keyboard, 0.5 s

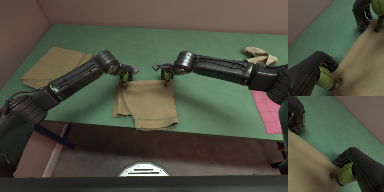R 105 557 453, -6 99 -12, -16 11 98, 17, tips 15 27 125, 21 57 126, 4 61 126, -12 62 122, -28 62 109. L -83 559 443, 2 99 -14, -32 -13 -94, 26, tips 14 -24 125, 21 -66 126, 4 -64 125, -12 -62 122, -28 -61 109. Base. Head -1 57. Camera 1398, 0 84 55, 100 0 0

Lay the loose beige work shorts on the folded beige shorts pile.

R> d1 r1 s4 x17 thumb 0 -1 0 middle 0 -7 0 ring 0 -8 0 little 0 -8 0 L> s5 x23 thumb -1 0 0 index 0 8 0 middle 0 9 0 ring 0 7 0 little 1 6 0
